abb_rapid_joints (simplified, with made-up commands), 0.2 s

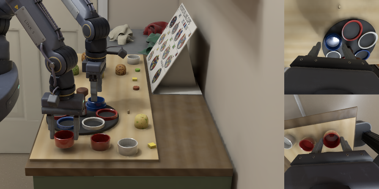R joints -11 28 -40 112 -1 37 71, 389 -356 57, 0 0 -100, -100 8 0, 57. L joints -35 57 1 79 -20 57 40, 469 -85 72, 0 0 -100, -15 -99 0, 72. Torso joints 528. Base. Camera 532 -1518 682, 6 92 -39, 100 -5 3
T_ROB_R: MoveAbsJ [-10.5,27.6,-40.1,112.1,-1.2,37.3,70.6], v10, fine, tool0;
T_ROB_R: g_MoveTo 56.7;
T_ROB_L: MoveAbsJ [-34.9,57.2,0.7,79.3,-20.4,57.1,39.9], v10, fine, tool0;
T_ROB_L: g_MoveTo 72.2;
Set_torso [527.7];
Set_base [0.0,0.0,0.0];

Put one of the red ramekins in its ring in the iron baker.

T_ROB_R: MoveAbsJ [-19.8,23.3,-42.5,117.8,-5.5,38.0,75.4], v300, fine, tool0;
T_ROB_R: g_MoveTo 52.4;
T_ROB_L: MoveAbsJ [-31.1,53.0,-0.3,82.0,-20.3,57.4,37.7], v300, fine, tool0;
Set_base [-0.1,0.1,0.0];
